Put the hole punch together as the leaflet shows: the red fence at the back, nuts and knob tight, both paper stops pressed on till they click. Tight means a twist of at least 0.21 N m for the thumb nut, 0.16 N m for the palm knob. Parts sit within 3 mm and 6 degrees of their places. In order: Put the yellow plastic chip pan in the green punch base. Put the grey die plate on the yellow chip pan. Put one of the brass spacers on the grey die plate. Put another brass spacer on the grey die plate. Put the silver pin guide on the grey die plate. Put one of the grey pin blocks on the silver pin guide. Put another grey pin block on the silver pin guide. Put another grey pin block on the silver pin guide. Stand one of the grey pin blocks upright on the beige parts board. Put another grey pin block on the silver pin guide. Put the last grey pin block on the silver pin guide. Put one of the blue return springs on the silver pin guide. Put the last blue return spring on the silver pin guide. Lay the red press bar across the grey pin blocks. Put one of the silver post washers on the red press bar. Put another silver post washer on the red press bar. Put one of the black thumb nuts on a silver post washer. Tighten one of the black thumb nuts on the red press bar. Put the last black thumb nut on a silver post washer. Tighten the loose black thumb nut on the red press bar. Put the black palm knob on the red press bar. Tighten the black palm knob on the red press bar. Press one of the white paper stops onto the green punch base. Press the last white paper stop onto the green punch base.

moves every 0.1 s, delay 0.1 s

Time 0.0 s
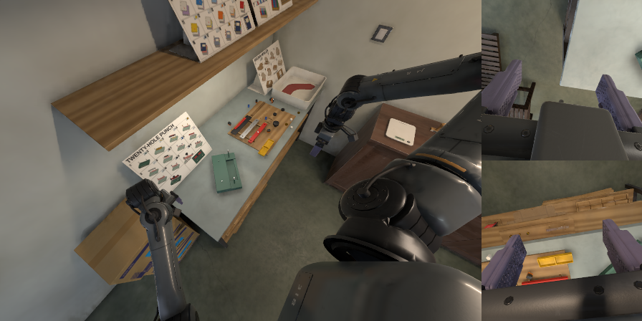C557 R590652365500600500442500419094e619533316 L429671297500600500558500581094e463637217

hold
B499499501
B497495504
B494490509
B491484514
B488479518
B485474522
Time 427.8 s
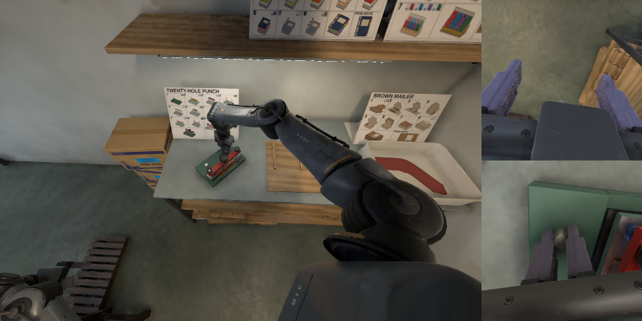C557 R480694391501600499588499452016e527590345 L366669239500600500501500600094e439636193

hold
R500503500
R500500500
hold
hold
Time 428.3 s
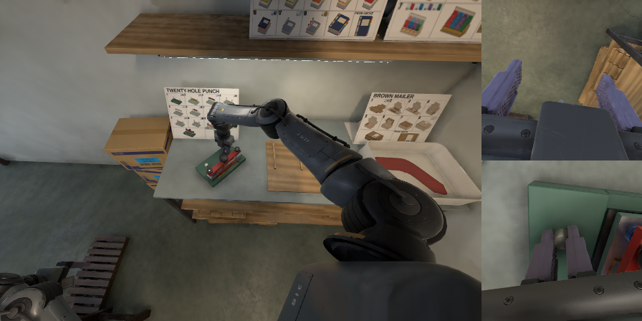C557 R480694391501600500588499452016e528589345 L366669239500600500501500600094e439636193

hold
R500499501500500500515
R500499501500500500512
hold
hold
R500500500
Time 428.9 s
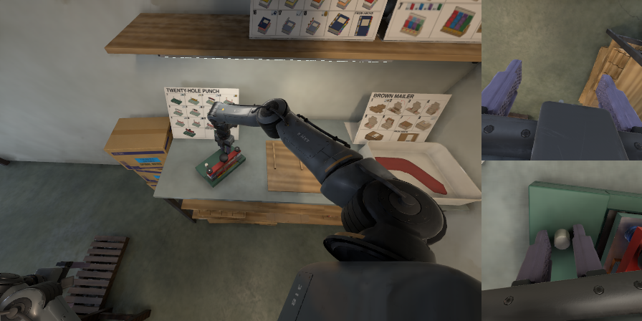C557 R480693391501600500588500452031e528589345 L366669239500600500501500600094e439636193

hold
R500495499
R500484500
R500471501500500500540
R500462501500500500540
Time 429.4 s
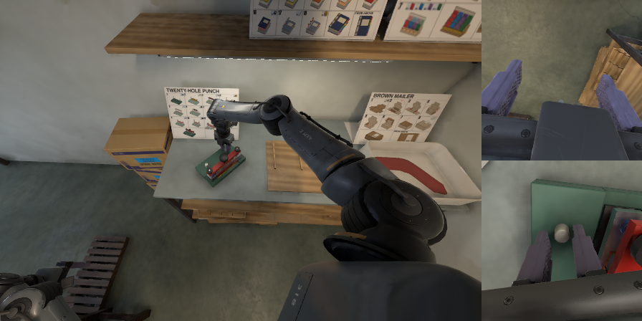C557 R480687391500600500588500452028e531585348 L366669239500600500501500600094e439636193

R501456499500500500540
R502455498500500500540
R510460490500500500540
R523469477500500500539e544478511
R533477468e551478509 Le500500500
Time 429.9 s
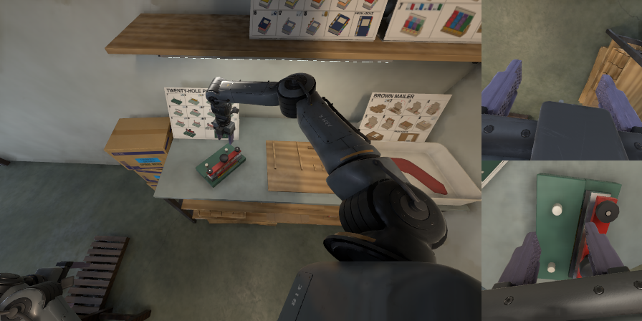C557 R485666386500600501588500452068e546573353 L366670239500600500501500600094e440637193

R536480464499500500500e553481505
R536483463e549486501
R530483468e538488498
R523488475
R517492483
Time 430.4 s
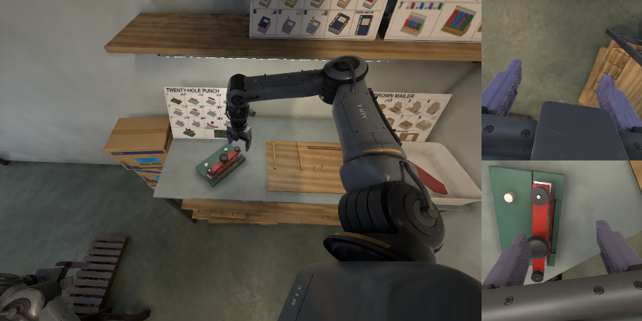C557 R502654368500600501588501452080e570564353 L366668239500600500501500600094e439636193

R510495490
hold
R501500499
hold
hold
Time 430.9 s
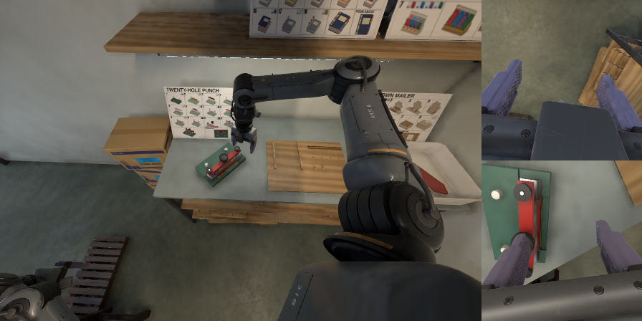C557 R505653366500600500588500452080e573564353 L366668239500600500501500600094e439636193

hold
hold
hold
hold
hold
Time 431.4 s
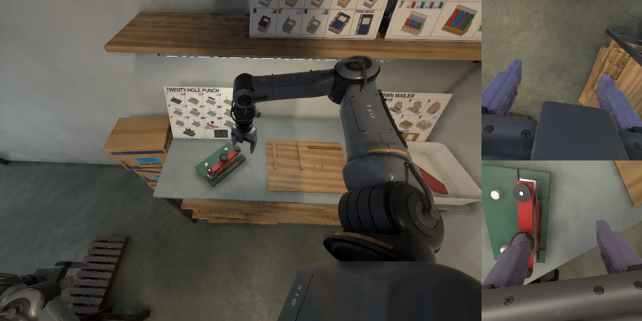C557 R505653366500600500588500452080e573564353 L366668239500600500501500600094e439636193

done
